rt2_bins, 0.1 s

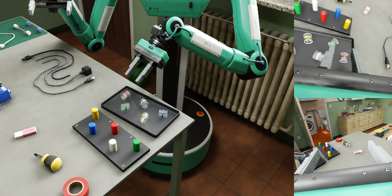R 442 -406 252, 95 30 -7, 31 -95 9, 110. L 562 -101 94, 66 -51 -54, -55 -83 11, 37. Camera 1298 46 614, -77 -11 -63, -14 99 0

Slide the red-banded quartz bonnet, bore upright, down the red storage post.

0 128 128 128 128 128 128 0 127 124 124 135 124 128 169
